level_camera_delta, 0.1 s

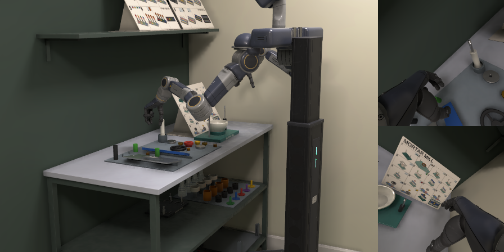R 323 369 2991, 0 100 0, -79 0 61, 96, tips 15 -12 123, 21 106 124, 4 106 125, -13 107 122, -28 104 102. L -178 497 2530, 0 100 1, 81 1 -59, 50, tips 15 -14 124, 24 -79 126, 6 -79 125, -10 -40 66, -21 -39 59. Base. Camera 644, 0 20 98, 100 1 0

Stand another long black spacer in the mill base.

R500500500 L464506463500492500499t500500500m500499500r500500500l500500500 B500500500
